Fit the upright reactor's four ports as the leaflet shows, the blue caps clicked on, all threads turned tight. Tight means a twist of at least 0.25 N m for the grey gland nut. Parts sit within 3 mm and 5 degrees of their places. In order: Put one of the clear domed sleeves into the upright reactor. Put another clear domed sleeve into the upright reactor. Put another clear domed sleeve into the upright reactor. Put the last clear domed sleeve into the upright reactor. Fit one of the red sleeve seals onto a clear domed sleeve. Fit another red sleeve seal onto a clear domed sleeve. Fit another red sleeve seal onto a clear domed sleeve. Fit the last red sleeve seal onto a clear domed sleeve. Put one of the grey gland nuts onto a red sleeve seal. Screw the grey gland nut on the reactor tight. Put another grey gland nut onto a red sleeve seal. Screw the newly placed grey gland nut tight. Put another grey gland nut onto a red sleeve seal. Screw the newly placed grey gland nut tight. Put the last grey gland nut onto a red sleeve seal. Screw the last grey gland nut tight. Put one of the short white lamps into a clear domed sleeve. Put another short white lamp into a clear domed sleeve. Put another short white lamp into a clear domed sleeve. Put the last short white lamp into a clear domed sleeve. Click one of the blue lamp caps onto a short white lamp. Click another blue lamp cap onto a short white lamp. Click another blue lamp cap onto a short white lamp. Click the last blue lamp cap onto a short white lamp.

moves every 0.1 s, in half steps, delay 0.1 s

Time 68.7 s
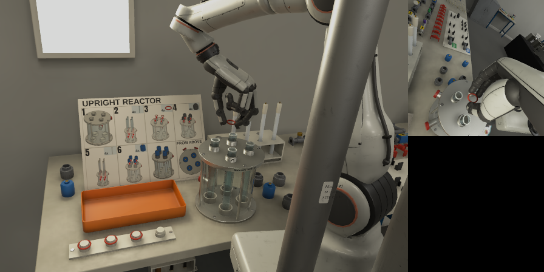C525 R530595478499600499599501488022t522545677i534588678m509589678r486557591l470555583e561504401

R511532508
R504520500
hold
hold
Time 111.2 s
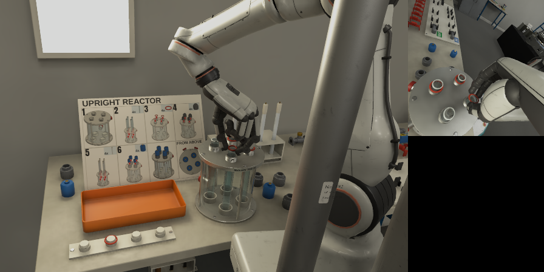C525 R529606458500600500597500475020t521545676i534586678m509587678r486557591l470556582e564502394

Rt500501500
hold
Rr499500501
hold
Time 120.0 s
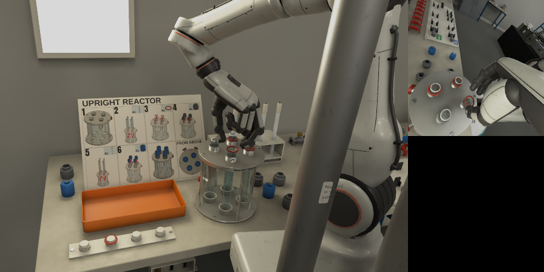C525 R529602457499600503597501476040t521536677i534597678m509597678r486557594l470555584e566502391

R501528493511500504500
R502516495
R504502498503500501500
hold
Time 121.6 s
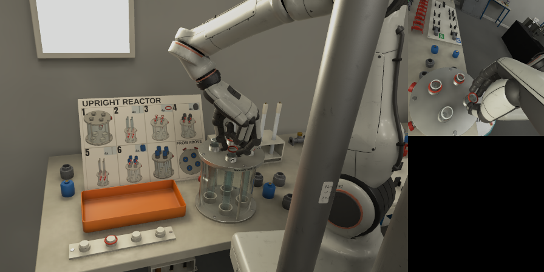C525 R529606456498600508597504476024t521545676i533590678m509590677r486557588l470557579e567501390

Rt500502500r500501498l500500499
R502498499
R502490499r500501499
R504480498
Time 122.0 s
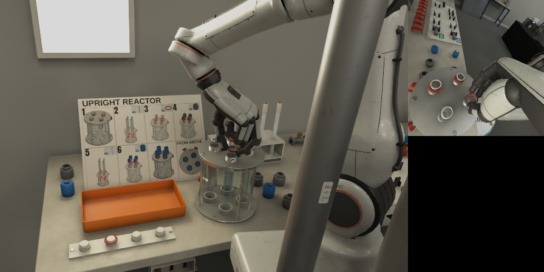C525 R529605456498600508597504476022t521546676i533589678m509589677r486558586l469557578e567501390

R503476496496500500500l501500500
R502478495492502497500
R501486493489502496500
R501494493487500497500
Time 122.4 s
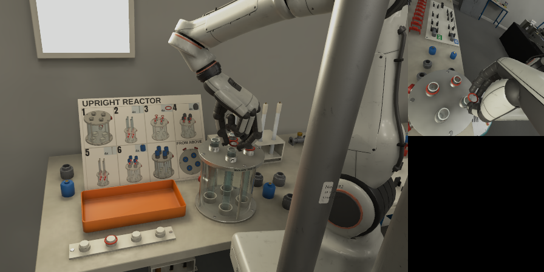C525 R529601455499600504597502475022t521546676i533589678m509589677r486558586l470557578e568501389

hold
R502498499
Rt499502500
hold
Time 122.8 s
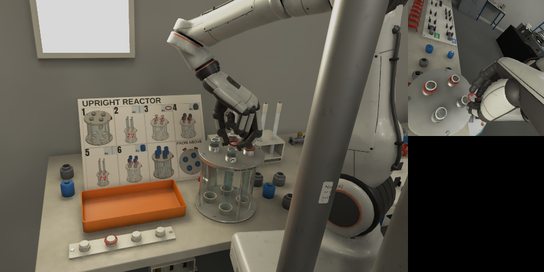C525 R529600454500600500597500475022t521546676i533589678m509589677r486558586l470557578e566502391

R503502501m500499500
R502514508i500498500
R501524515r500500501l500500501
R500526513t501500500i500499500r500500502
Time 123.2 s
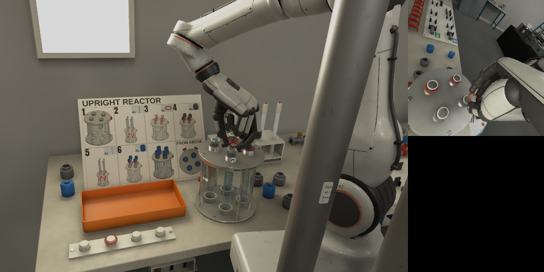C525 R529603456500600500597500475021t520546676i534589678m509589677r486558586l470557578e565502393

R501520506l501499502
R503510501r500500502l501499502
Rr500499502
Rl500500501
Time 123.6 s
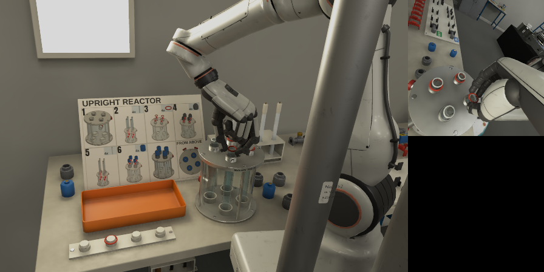C525 R529606457500600500597500475021t521546677i534589678m509589677r486558589l470556581e564502394

Rr500500502l500500501
Rr500500501
Rr500500499
Rt500499500i500501500m500501500r500500499l500500499
Rt500498500i500502500m500502500
Rt500497500i500503500m500503500
Rt500497500i500503500m500503500
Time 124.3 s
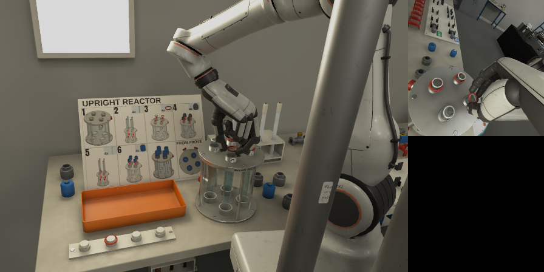C525 R529606457500600500597500475025t521544677i534590678m509590677r486557589l469556581e564502394

Rt500493500i500505500m500506500r500500501l501500501
Rt500493500i500505500r500500503l501500502
Rl501500502
Rr500500503l500500502
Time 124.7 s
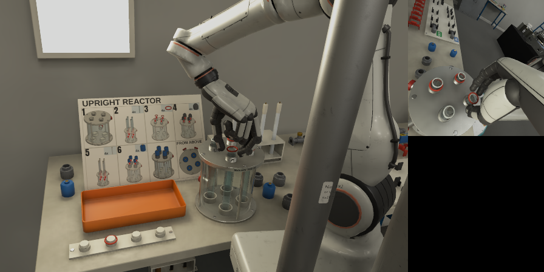C525 R529606457500600500597500475038t521537677i534596678m509596677r486557592l470556582e564502394

Rl500500502
Rt501500500
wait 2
R502488499
R502476499t500503500i500498500m500498500
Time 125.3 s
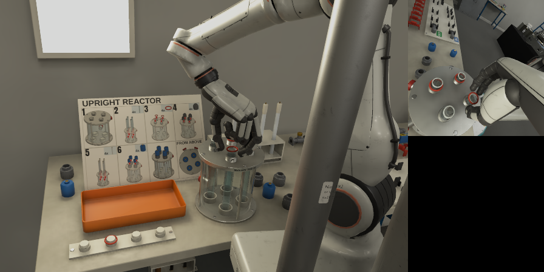C525 R529606457500600500597500475039t521536677i534596678m509596677r486557593l470556584e564502394

R502474499502500499500t500505500i500495500m500496500
R500482500501500497500t500505500
Rt500504500i500495500m500496500
R502498499t500504500i500495500m500496500
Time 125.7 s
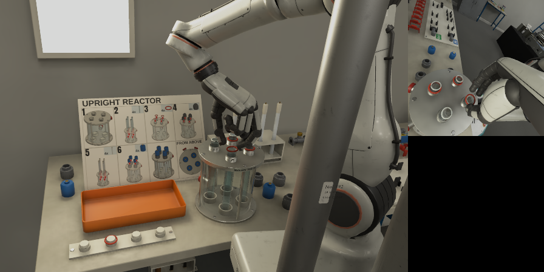C525 R529601457501600501597499475030t522541677i534592678m509593677r486557593l470556584e565502393

Rt500504500i500495500m500496501
Rt500504500i500495500m500496500
Rt500504500i500495500m500496500
R502500499t500504500i500495500m500495500
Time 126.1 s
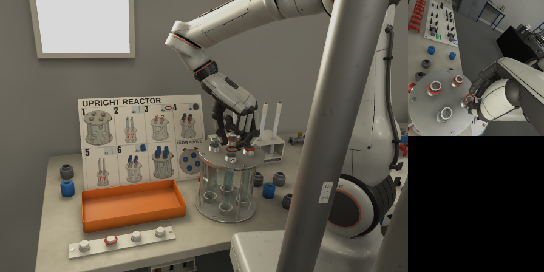C525 R529601457501600500597499475018t522547677i534585678m509587678r486557593l470556584e564502393

Rt499504500i500495500m500496500
R502500499t499504500i500495500m500495500
R502500499t500504500i500497500m500495500
Rt500501500m500499500
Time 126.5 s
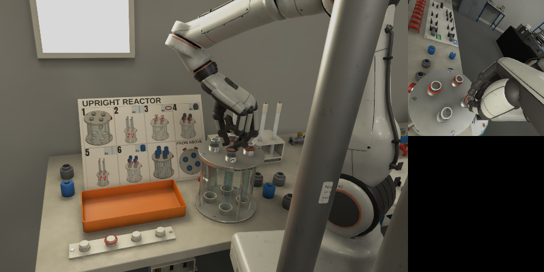C525 R529602457501600500597499475009t521551677i534579678m509582678r486557593l470556584e564502393

R502502499t501505499i499497499m500498499r499500499l501500499
Rt500502500i500499500m500499500r499500500l501500500
R502504499t500502500i500499500m500499500
R502506499t500504498i500498499m500497499r500500498l500500498
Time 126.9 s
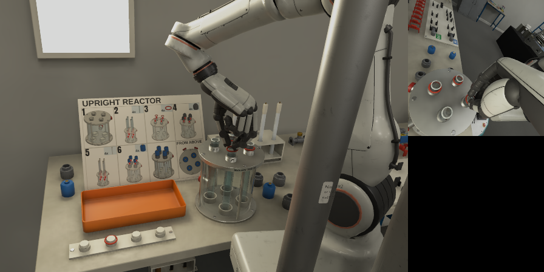C525 R528602457501600500597499475003t522554676i533577678m509579678r486557593l470556584e564502393

R502508499t499500500i500501500m500499500r500500501l500500501
R502512499t500499501
R502514499499500498500i500502501m500501501
R502520499498500496500t500499500i500501500m500500501
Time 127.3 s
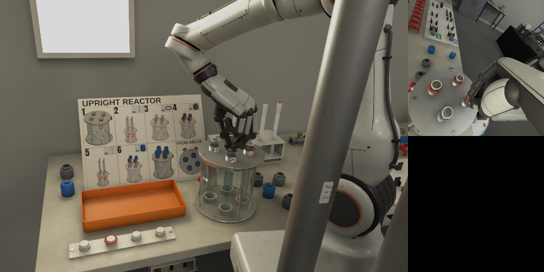C525 R529603457502600501597498475000t522557676i533577677m509577677r486557594l470556585e564502394

R500520500497500495500t500504499i500499500m500499500r500500496l501500497
R500518500497500495500
R500518500496500493500t500503499r500500496l501501496
R498518501496500491500t500501499i500501500r500500496l501501496
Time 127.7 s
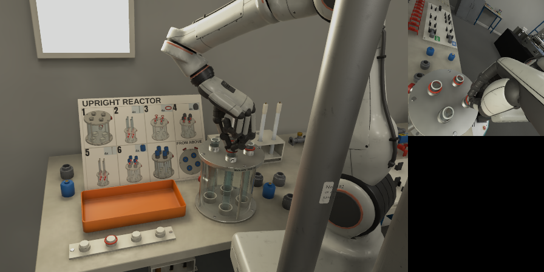C525 R529604457506600500597494475000t522558676i533576677m509576677r486557591l470556582e562503395

R499508498t500499500m500501501r500500496
R502498499r500501497l500500498
R502492499497498499500t500501500
R502486499t500503499i500499500m500499499r500501499l500500499
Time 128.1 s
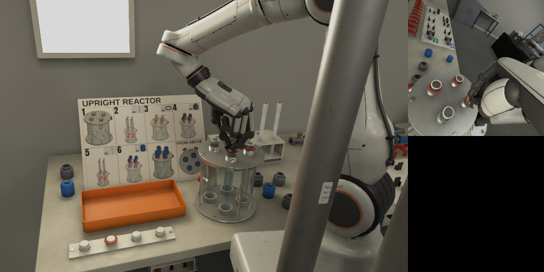C525 R528603457510599498596490475000t522557676i533577677m509577677r486558587l470557578e559504397

R504488500496500502500t500500499i500501501m500501500r500500501l501500501
R507492501491500504500t500494501i500505501m500505501r500500503l500500502
R505496502493500504500t500489502i500508501m500508501r500498505l500500504
R503500501m500507500r500498504l500500504
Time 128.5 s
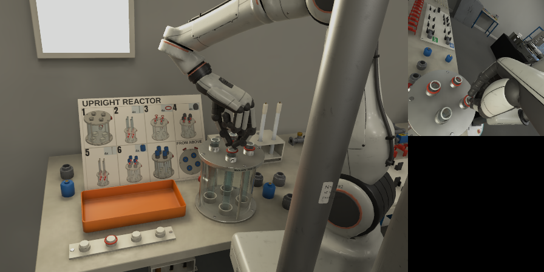C525 R529602457508599493597490476007t522553676i533581678m509581678r486557589l469557581e560504398

Rm500504500r500500503
Rr500501502
Rr500501502l501499501
hold
Rl500499501
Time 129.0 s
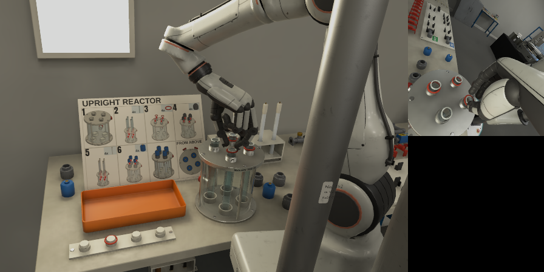C525 R529602457508599494597490476015t522548677i533585678m509585678r486557593l470556584e560504398

hold
hold
R504504498501500502500
R504508498l501500500
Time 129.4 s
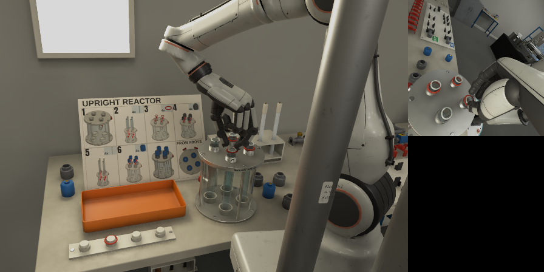C525 R529602457508599494597490476015t522548677i533585678m509585678r486557594l469555584e560504398

R504508498501500502500
R502508499
R502508499
R502508499
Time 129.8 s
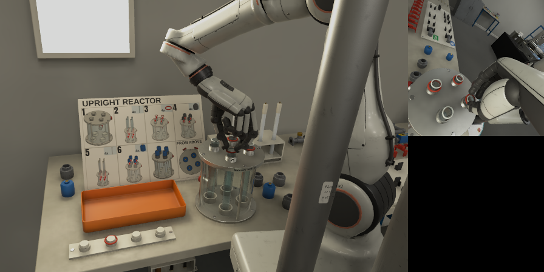C525 R529604457507600494597491476015t522548677i533585678m509585677r486557594l470556584e560504398

R502510499
R502512499m501501501
R503516501
R503516501t499499500i501500499
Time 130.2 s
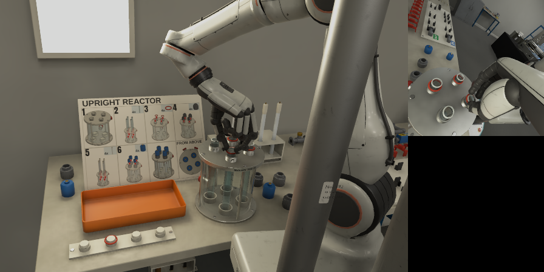C525 R529605457507600494597492476015t522549677i533585678m509585677r486557594l470556584e559504398

R502518499m500500501
R502520499t500499500
R502522499498500501500
R502524499t501501500i499500500
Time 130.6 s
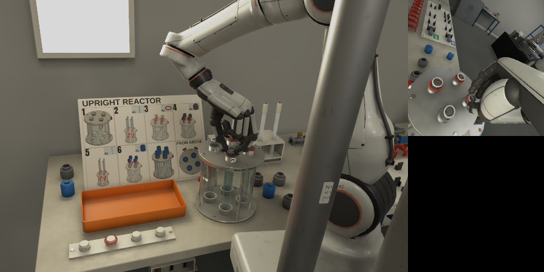C525 R529606457507600494597492476017t520547677i534586678m509585677r486557594l470556584e559504398

R502526499t501507499i499498500m500498500r500500498l500500499
R502530499r500501496l500500497
Rr500500496
Rr500501497l500501497
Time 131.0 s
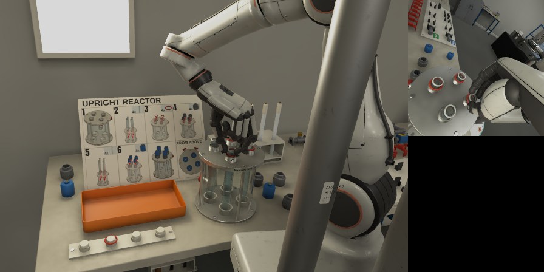C525 R529607457507600494597492476017t520548677i534587678m509585677r486558590l470556582e559504399

Rt502506498r500501498
Rt502507498i499496499r499501497l500501498
Rt501506499i499497499m500497500
R504512498t500502500i500499500m500499500r500499500l500499500
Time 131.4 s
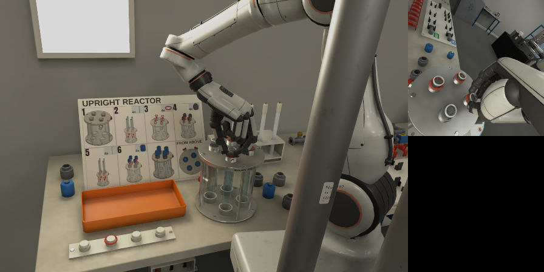C525 R529608457507600494597492476017t521548676i534587678m509585677r486558588l469557580e559504399

R504506498500498500500t500499500i500501500m500501500r501500502l500499501
R504504498500496500500t500499500i500502500
R502500499t500498500i500502500m500502500r500500501
R502498499500498500500t500497500i500503500m500503500
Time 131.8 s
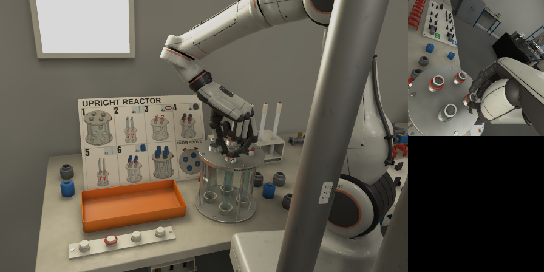C525 R529607457507600494597492478020t520547676i534589678m509587677r487558589l469556580e559504398

R504496498t500493500i500505500m500507501r500500501l501500501
R504486498503498505500t501488500i500508500m500510501r500500503l501500502
R504474498506498508500t501491500m500507501l501500502
R505470497509500509500t501496500r499500503l500500503
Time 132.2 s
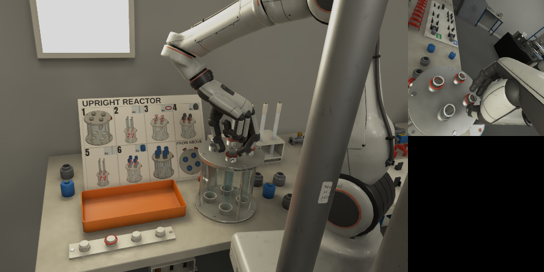C525 R529605457504600496598495479039t521536676i534597678m509596678r486558591l470556582e562503395

R505474497507500510500m500501500r499499502
R504484498
hold
hold
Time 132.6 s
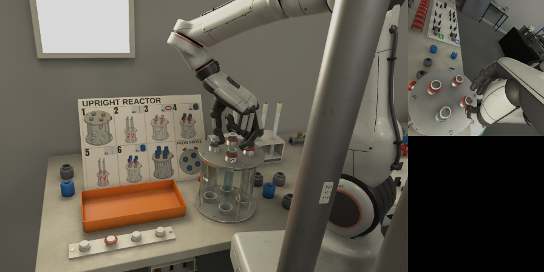C525 R529601457500600500598500479040t521536676i534598678m509597678r486557594l469556584e566502392

R502500499
R502496499t500498500i500501499m500502500
R499478498502498499500
R496462496500496500500i500501500
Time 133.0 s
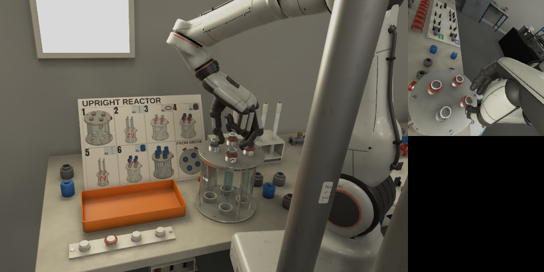C525 R529599457500600500598500479042t521535676i534598678m509598678r486557594l469556584e566502392

R478464487500492500500
R458480478500490500500
R440512469500490500500
R431542465500490500500
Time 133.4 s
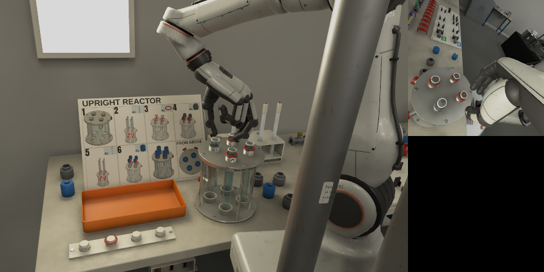C525 R520596453500600500599500486044t521534676i534599678m509599678r486557594l469556584e564502391

R428556462500490500500
R427558460499490503500
R427556460499492503500
R425556461499492503500
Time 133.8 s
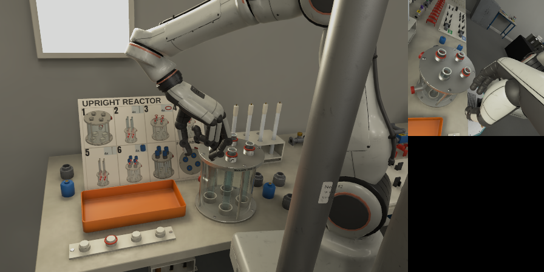C525 R503608444502600500600498493044t521534676i534599678m509599678r486557594l469556584e552505395

R426558463500490504500
R426558463500490504500
R427558460497490504500
R425558461497490504500
